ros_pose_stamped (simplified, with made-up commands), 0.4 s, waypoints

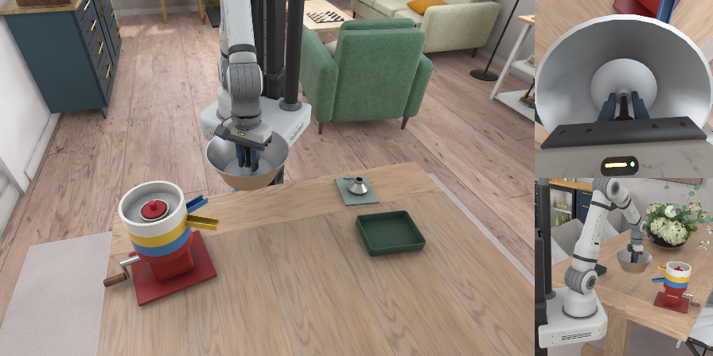R 411 251 226, 0 0 -100, 0 -100 0, 27. Base. Camera 972 600 756, -67 -35 -66, -47 88 0
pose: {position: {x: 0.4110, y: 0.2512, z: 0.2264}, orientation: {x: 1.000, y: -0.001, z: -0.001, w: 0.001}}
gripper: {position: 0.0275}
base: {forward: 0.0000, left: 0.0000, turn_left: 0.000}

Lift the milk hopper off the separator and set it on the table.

pose: {position: {x: 0.3852, y: 0.2640, z: 0.1036}, orientation: {x: 1.000, y: -0.001, z: -0.003, w: 0.000}}
gripper: {position: 0.0196}
